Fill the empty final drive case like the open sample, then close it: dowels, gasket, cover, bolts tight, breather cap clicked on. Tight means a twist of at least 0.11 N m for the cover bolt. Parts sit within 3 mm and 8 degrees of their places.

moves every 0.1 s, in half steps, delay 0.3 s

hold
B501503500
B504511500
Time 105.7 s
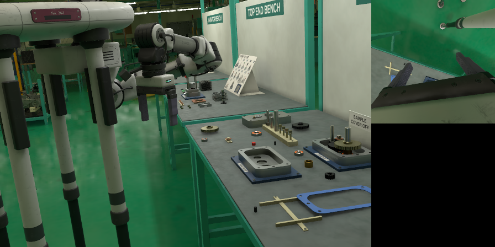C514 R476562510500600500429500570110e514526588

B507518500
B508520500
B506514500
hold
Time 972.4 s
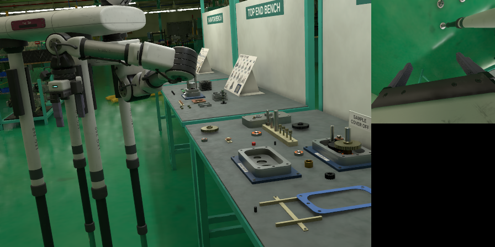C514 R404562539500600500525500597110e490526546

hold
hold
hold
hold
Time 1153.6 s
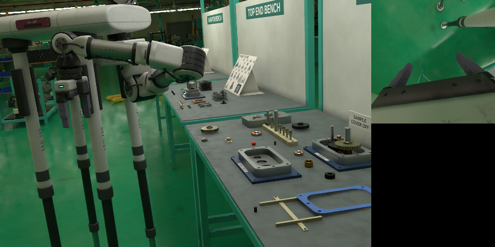C514 R412562533500600500525500597110e500526538

B517492500
hold
hold
hold
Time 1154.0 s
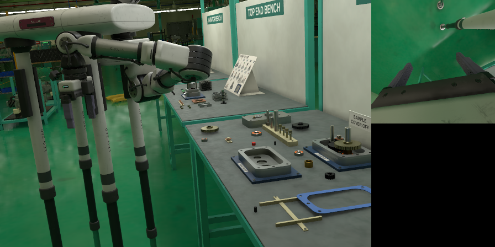C514 R418562528500600500525500597110e505526533

hold
hold
hold
hold
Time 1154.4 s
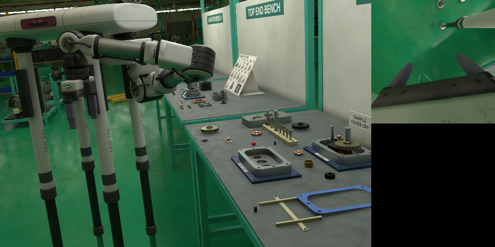C514 R419562527500600500525500597110e506526532

B496502500
B487506500
B479509500
B480509500
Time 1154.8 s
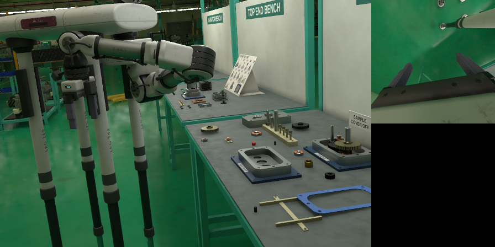C514 R419562527500600500525500597110e506526532

B489505500
hold
hold
hold
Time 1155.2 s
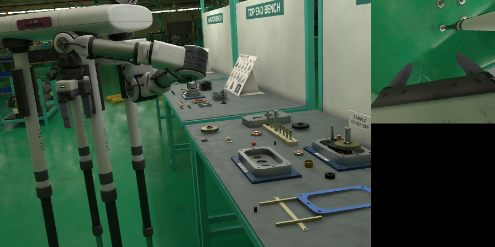C514 R413562532501600500525500597110e500526537

hold
hold
hold
B499501500
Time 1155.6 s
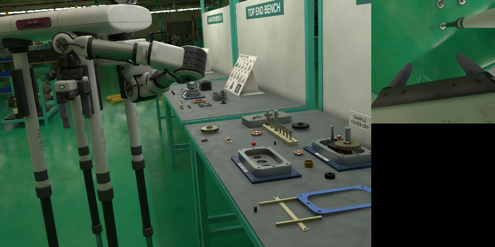C514 R413562532500600500525500597110e500526537

B491503500
B481507500
B477509500
B484507500
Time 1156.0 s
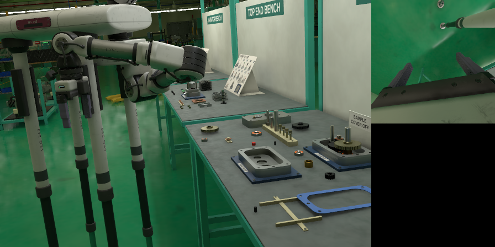C514 R413562532500600500525500597110e500526537

hold
hold
hold
hold
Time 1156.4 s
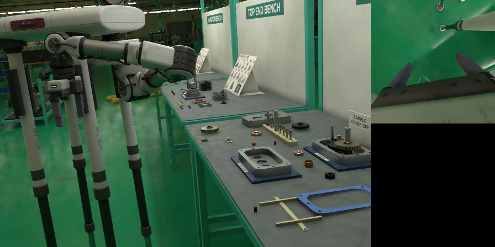C514 R405562538501600500525500597110e493526543

hold
hold
hold
hold
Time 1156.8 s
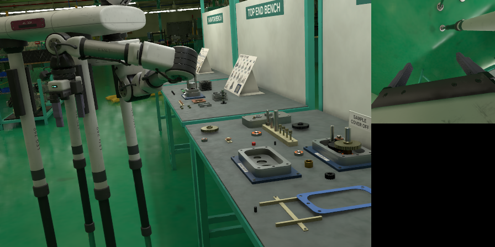C514 R406562537500600500525500597110e493526542

B501499500
B509496500
B518491500
B523489500
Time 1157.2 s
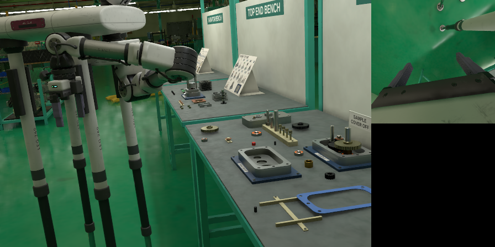C514 R406562537500600500525500597110e493526542

B517492500
hold
hold
hold
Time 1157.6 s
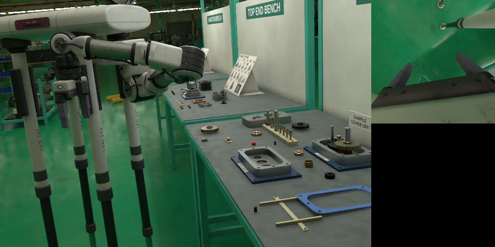C514 R413562531500600500525500597110e499526538

hold
hold
hold
hold
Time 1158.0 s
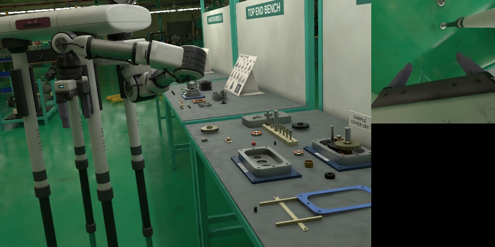C514 R413562531500600500525500597110e500526537

hold
B499500500
B492503500
B482508500
B476510500
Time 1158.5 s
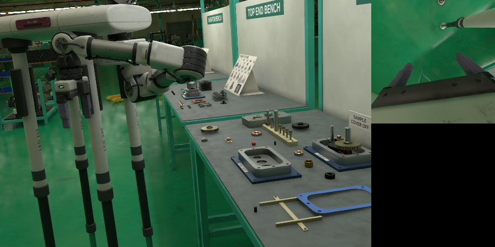C514 R413562531500600500525500597110e500526537

B481508500
hold
hold
hold
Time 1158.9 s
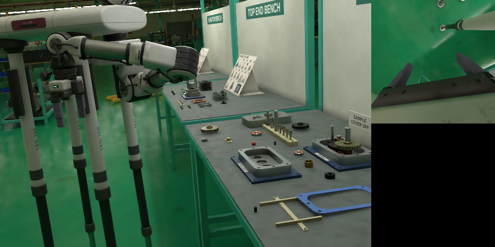C514 R405562537501600500525500597110e493526542

hold
hold
hold
hold
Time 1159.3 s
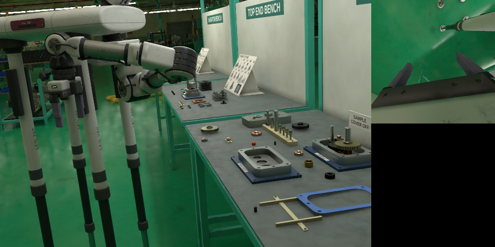C514 R406562537500600500525500597110e493526542

B499502500
B497509500
B494517500
B493520500
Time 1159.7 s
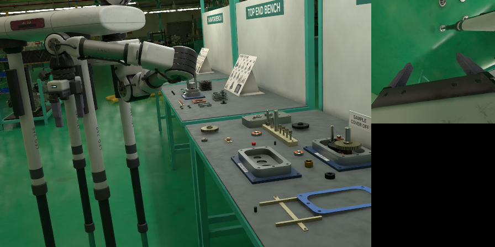C514 R406562537500600500525500597110e493526542

B495515500
hold
hold
hold
